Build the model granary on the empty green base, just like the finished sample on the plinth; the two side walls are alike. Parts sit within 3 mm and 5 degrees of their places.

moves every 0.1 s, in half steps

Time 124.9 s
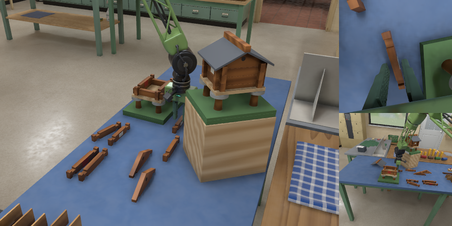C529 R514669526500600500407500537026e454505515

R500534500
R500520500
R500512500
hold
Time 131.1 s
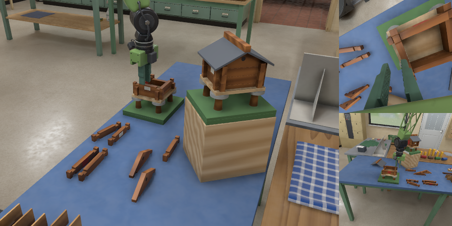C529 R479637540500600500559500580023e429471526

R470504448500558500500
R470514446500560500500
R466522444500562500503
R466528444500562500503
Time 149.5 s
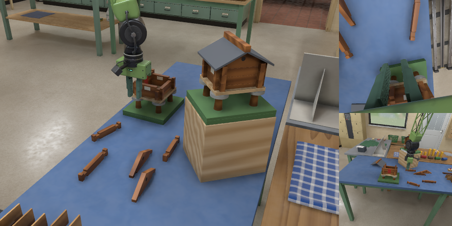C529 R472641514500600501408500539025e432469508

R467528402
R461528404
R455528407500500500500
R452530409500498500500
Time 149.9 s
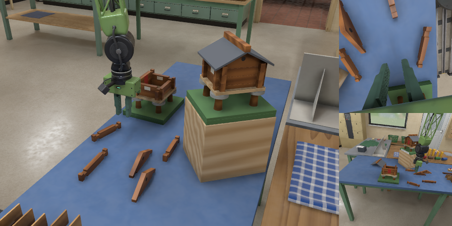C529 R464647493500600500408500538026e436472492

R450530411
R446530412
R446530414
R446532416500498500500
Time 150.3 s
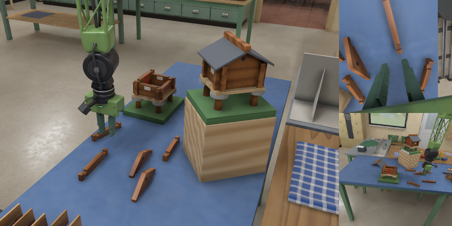C529 R452654474500600500407500538026e438476475

R450536421
R464540442
R480538465
R489524487
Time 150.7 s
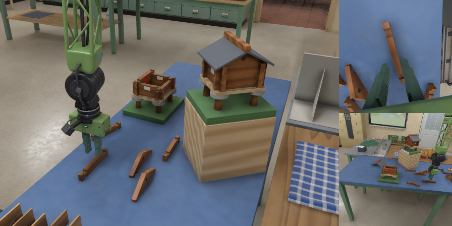C529 R445662461500600500407500537026e442483461

hold
R500500500
hold
hold
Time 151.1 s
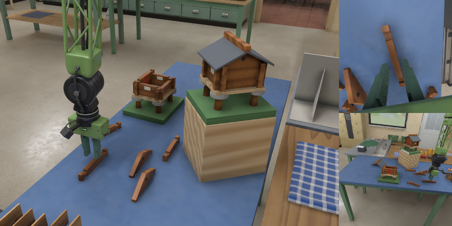C529 R444663460500600500407500537026e442484461

hold
R500520500
R502540500
R502544500
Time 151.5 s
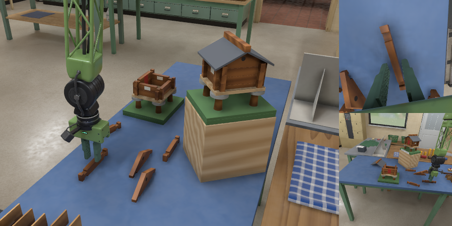C529 R444667460500600500407500537026e445489460

R500534500
R498522500
R500512500
hold
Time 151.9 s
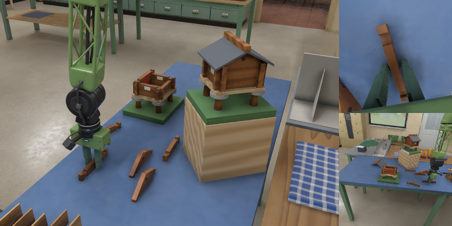C529 R444673460500600500407500537026e448494460

hold
R500502500500498500474
hold
hold
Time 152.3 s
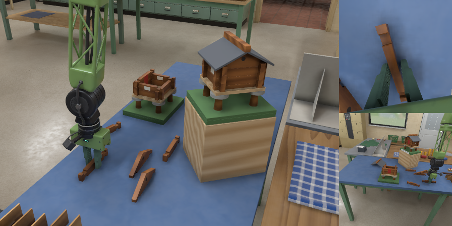C529 R444673460500600500407500536018e448494460

hold
hold
hold
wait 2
R500474502
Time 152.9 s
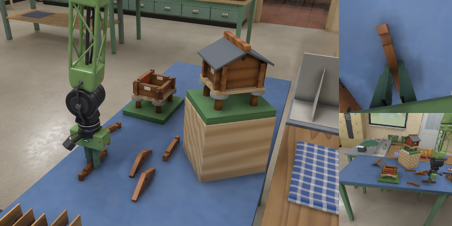C529 R444673460500600500407500536013e448494460

R504446504
R513420513
R526410526500502502500
R541412545
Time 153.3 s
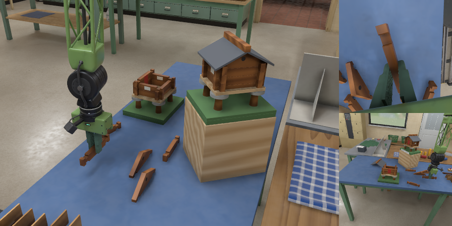C529 R447658463500600500407500537013e439479465

R556426558
R569444567
R571456573500502500500
R574464577
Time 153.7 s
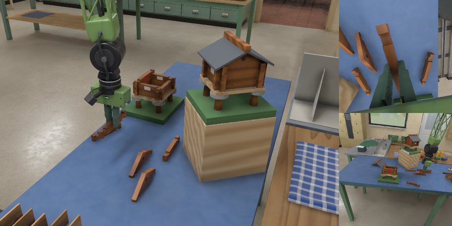C529 R461644478500600500407500537013e433469480

R572470579
R570472583
R566472588500502498500
R562474590
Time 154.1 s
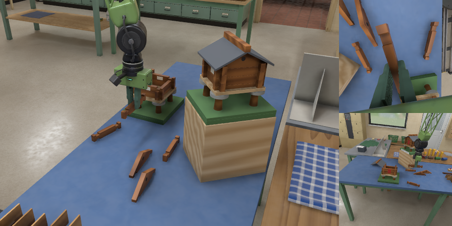C529 R476637496500600499408500538013e432467494

R557474592502502500500
R551472595502502500500
R547472597
R543472601500502500500
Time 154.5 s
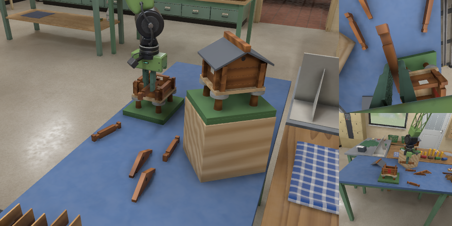C529 R487631517500600500408500539013e431467508

R539472604
R535474604
R533478602502502498500
R533492596
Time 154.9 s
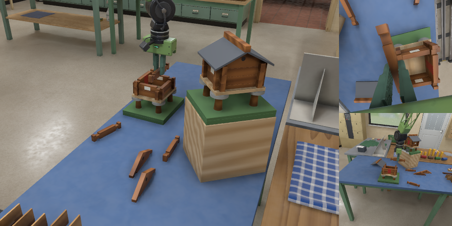C529 R494626539500600500409500541013e429469522

R528508586
R520524559
R510534531500502500500
R505524510
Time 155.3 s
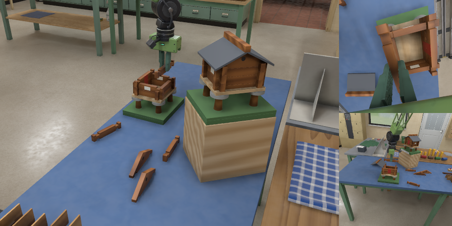C529 R498630553500600500409500542013e432475531

hold
R498500500
hold
hold
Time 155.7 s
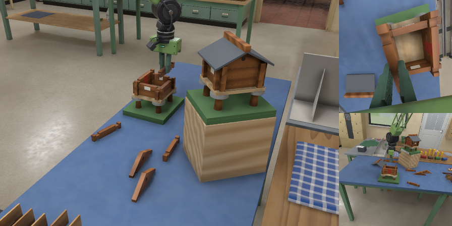C529 R499631553500600500409500542013e432476532

hold
R500520498
R500540498
R502544500
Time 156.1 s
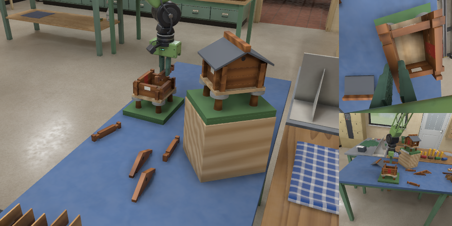C529 R498636553500600500409500542013e434479532

R500532500
R500520500
R500516500
R500516500
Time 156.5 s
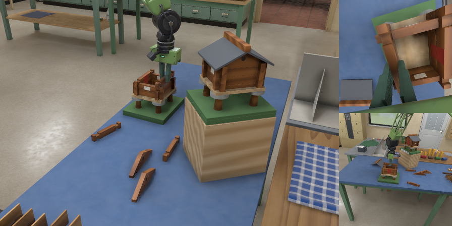C529 R499641553500600500409500542013e437483533

R500518500
R500512500
hold
hold
R500502500
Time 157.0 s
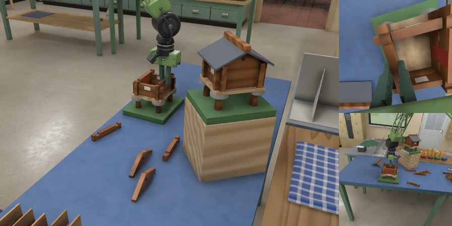C529 R499643553500600500409500542013e438484533

R500502500500498500510
hold
hold
hold
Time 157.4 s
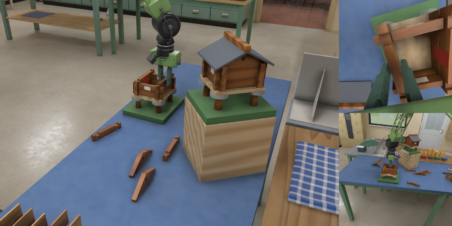C529 R499644553500600500409500541023e438484533

R500496500
R500478498
R498458496
R491446485500502500500
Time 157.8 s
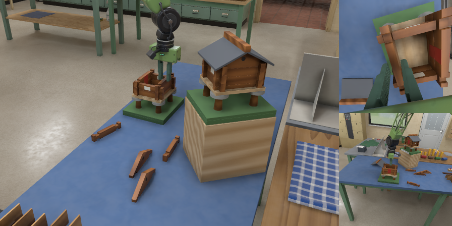C529 R498637553500600500409500541023e436481532

R484450471500504500500
R472466450500506500500
R461486435500508500500
R457506425500510500500
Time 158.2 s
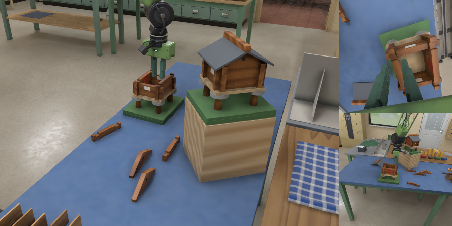C529 R492632541500600500411500546023e431472525

R450520419500512500500
R442526422500512502500
R435528426500510502503
R429528435500510500500
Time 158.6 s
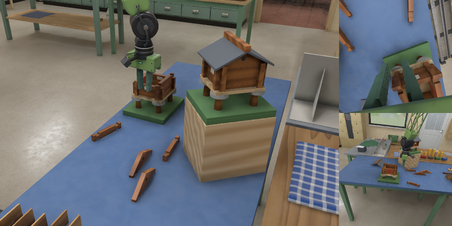C529 R479638524500600501415500553026e431470515

R424530441498512500500
R416530452498512500500
R413530460500510502500
R413536466500510502500
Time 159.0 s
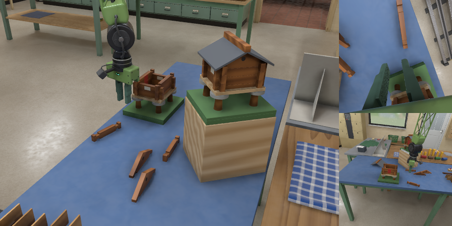C529 R461644513500600500420500560026e432469509

R418548468500510500500
R434562475500508500500
R451570481500506502500
R469566490
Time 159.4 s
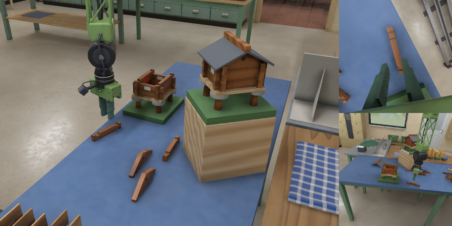C529 R448658508500600500424500565026e439477507

R486552495
R494528498500500500500
R500510500
hold
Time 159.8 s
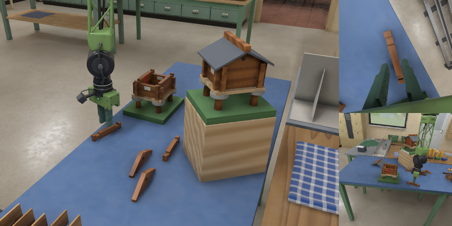C529 R447663508500600500424500565026e444484507

hold
hold
hold
R500520500
R500540502
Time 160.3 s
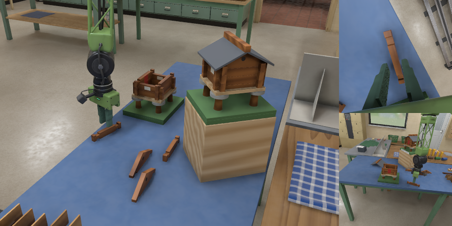C529 R447664508500600500424500565026e445486508

R500544502
R500534500
R500522500
R502512500
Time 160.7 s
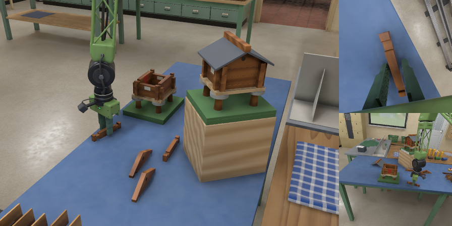C529 R447672508500600500424500565026e449493508

R500504500
hold
hold
R500500500500500500474
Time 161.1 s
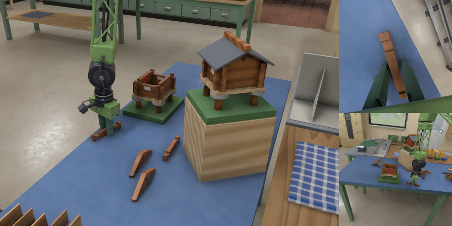C529 R447673508500600500424500565026e450494508

hold
R500500500
hold
hold
